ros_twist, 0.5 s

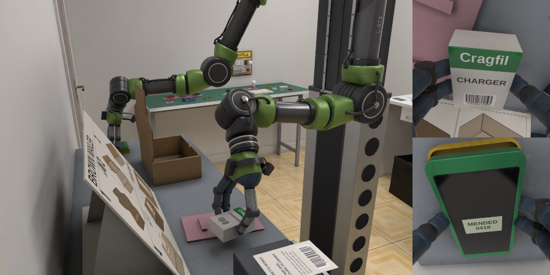R 625 -417 959, 22 2 -98, 0 100 2, 64, tips 0 -40 145, 12 41 146, -12 41 146. L 474 278 988, 26 2 -97, -9 100 0, 49, tips 0 33 145, 12 -33 146, -12 -33 146. Base. Camera 753 809 1376, -37 -87 -32, -91 41 -4

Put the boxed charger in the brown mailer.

right_twist: {linear: {x: 0.000, y: 0.000, z: -0.005}, angular: {x: 0.00, y: 0.00, z: 0.00}}
right_gripper: {position: 0.070}
right_thumb: {thumb_x: 0.000, thumb_y: -0.056, thumb_z: 0.010}
right_index: {index_x: 0.000, index_y: 0.050, index_z: 0.007}
right_middle: {middle_x: 0.000, middle_y: 0.047, middle_z: 0.006}
left_twist: {linear: {x: 0.000, y: 0.000, z: 0.000}, angular: {x: 0.00, y: 0.00, z: 0.00}}
left_gripper: {position: 0.034}
left_thumb: {thumb_x: 0.000, thumb_y: 0.000, thumb_z: 0.000}
left_index: {index_x: 0.000, index_y: 0.000, index_z: 0.000}
left_middle: {middle_x: 0.000, middle_y: 0.000, middle_z: 0.000}
cmd_vel: {linear: {x: 0.000, y: 0.000}, angular: {z: 0.000}}
